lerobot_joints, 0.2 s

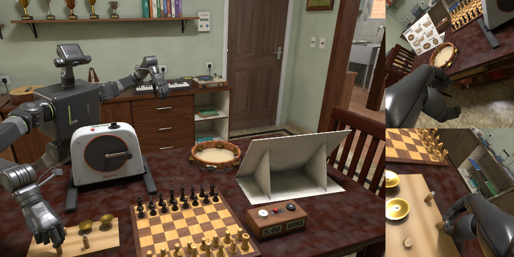R joints 82 67 -67 68 75 -56 10, 611 -539 824, 0 0 -100, 99 -15 0, 3, tips 15 37 124, 24 56 125, 7 55 125, -9 40 59, -21 40 54. L joints 110 100 -64 124 108 -83 3, 344 381 1010, 0 0 -100, -91 42 0, 52, tips 15 -14 124, 21 -80 126, 4 -80 125, -13 -81 122, -28 -83 109. Torso joints 175. Base. Camera 1290 -871 1450, -46 80 -38, 87 49 -2
{"right_j1.pos": 81.8, "right_j2.pos": 66.6, "right_j3.pos": -66.9, "right_j4.pos": 67.9, "right_j5.pos": 75.3, "right_j6.pos": -56.3, "right_j7.pos": 9.6, "right_grip.pos": 3, "right_thumb_x.pos": 15.0, "right_thumb_y.pos": 37.4, "right_thumb_z.pos": 123.6, "right_index_x.pos": 24.4, "right_index_y.pos": 55.7, "right_index_z.pos": 125.4, "right_middle_x.pos": 6.7, "right_middle_y.pos": 55.3, "right_middle_z.pos": 125.3, "right_ring_x.pos": -9.4, "right_ring_y.pos": 40.0, "right_ring_z.pos": 59.3, "right_little_x.pos": -21.0, "right_little_y.pos": 39.6, "right_little_z.pos": 53.9, "left_j1.pos": 110.3, "left_j2.pos": 100.0, "left_j3.pos": -64.2, "left_j4.pos": 124.0, "left_j5.pos": 107.9, "left_j6.pos": -83.0, "left_j7.pos": 3.5, "left_grip.pos": 54, "left_thumb_x.pos": 14.8, "left_thumb_y.pos": -13.5, "left_thumb_z.pos": 124.2, "left_index_x.pos": 20.6, "left_index_y.pos": -80.0, "left_index_z.pos": 125.5, "left_middle_x.pos": 4.3, "left_middle_y.pos": -80.1, "left_middle_z.pos": 125.0, "left_ring_x.pos": -12.8, "left_ring_y.pos": -80.5, "left_ring_z.pos": 121.8, "left_little_x.pos": -27.7, "left_little_y.pos": -82.8, "left_little_z.pos": 109.1, "t1.pos": 175.2, "forward.pos": 0.0, "left.pos": 0.0, "turn_left.pos": 0.0}

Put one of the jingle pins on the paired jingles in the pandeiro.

{"right_j1.pos": 82.3, "right_j2.pos": 66.7, "right_j3.pos": -66.8, "right_j4.pos": 68.2, "right_j5.pos": 75.2, "right_j6.pos": -57.1, "right_j7.pos": 9.7, "right_grip.pos": 0, "right_thumb_x.pos": 15.9, "right_thumb_y.pos": 46.6, "right_thumb_z.pos": 120.4, "right_index_x.pos": 22.9, "right_index_y.pos": 49.8, "right_index_z.pos": 123.4, "right_middle_x.pos": 6.3, "right_middle_y.pos": 50.5, "right_middle_z.pos": 123.0, "right_ring_x.pos": -10.4, "right_ring_y.pos": 40.2, "right_ring_z.pos": 57.4, "right_little_x.pos": -20.7, "right_little_y.pos": 40.0, "right_little_z.pos": 52.7, "left_j1.pos": 110.3, "left_j2.pos": 100.1, "left_j3.pos": -64.2, "left_j4.pos": 124.0, "left_j5.pos": 108.0, "left_j6.pos": -83.0, "left_j7.pos": 3.5, "left_grip.pos": 54, "left_thumb_x.pos": 14.9, "left_thumb_y.pos": -13.3, "left_thumb_z.pos": 124.2, "left_index_x.pos": 20.6, "left_index_y.pos": -80.2, "left_index_z.pos": 125.5, "left_middle_x.pos": 4.3, "left_middle_y.pos": -80.2, "left_middle_z.pos": 125.0, "left_ring_x.pos": -12.8, "left_ring_y.pos": -80.7, "left_ring_z.pos": 121.8, "left_little_x.pos": -27.6, "left_little_y.pos": -83.0, "left_little_z.pos": 109.0, "t1.pos": 175.2, "forward.pos": -0.1, "left.pos": 0.1, "turn_left.pos": 0.0}
